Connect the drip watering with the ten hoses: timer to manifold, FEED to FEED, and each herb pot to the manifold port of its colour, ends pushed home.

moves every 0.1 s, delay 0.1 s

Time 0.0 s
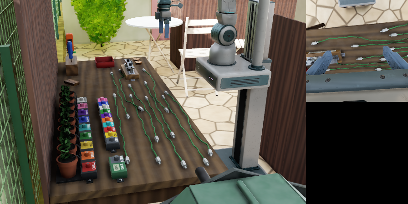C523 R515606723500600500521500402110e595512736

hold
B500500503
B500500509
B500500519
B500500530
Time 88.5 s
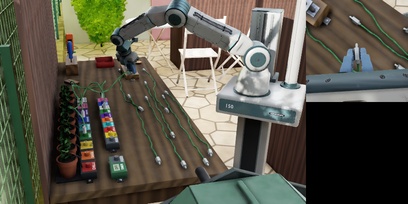C523 R475648700524591533579502438015e528561635

R491488450482513516500e519472496
R489493448483513516500e519474495
R488495448484513517500e520474496
R487497450486513518500
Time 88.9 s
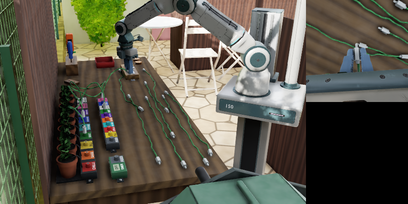C523 R471643679505600506565501424015e537548634

R486498451487513519500
R483499451487513519500
R480500454488513520500
R473500458489513521500
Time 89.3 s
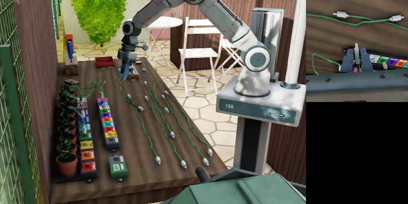C523 R464642657476596488549501413015e545539633

R467500464491513521500
R469504477493511517500
R474508489495508514500
R477510495496506512500e494514535
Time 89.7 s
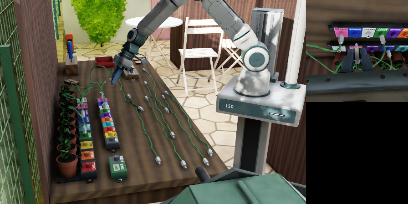C523 R451643643447583483532501405015e548537637

R480512497497506511500e496520549
R487515497498504507500e501528566
R494513500499503504500e505535574
R495508501498502504500e507539567
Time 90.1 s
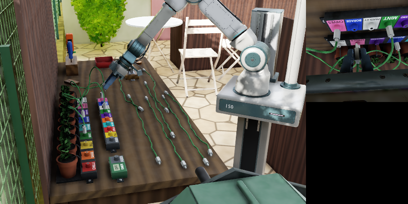C523 R444649640435574485523501403015e546545656

R496507499498502504500e505538551
R495508499499502505500e501533535
R496512499499501504500
R497516499
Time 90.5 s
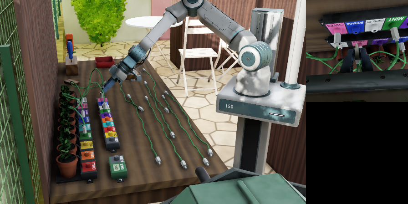C523 R442653641430570486520500402015e548560678

R499513499
hold
hold
hold
